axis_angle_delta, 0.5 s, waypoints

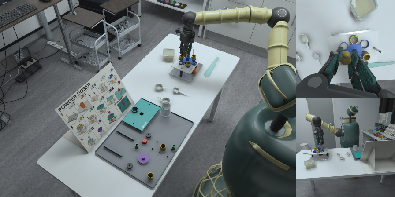R 676 -414 184, 0 1 -100, -39 -92 -1, 25. Base. Camera 160 798 1185, 37 -55 -75, -84 -55 -1

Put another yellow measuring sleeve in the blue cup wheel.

position: 1.7 -7.5 -2.9; rotation: -0.34 -0.12 -0.93 1.3; gripper: 1.6
base: 0.0 0.0 0.0
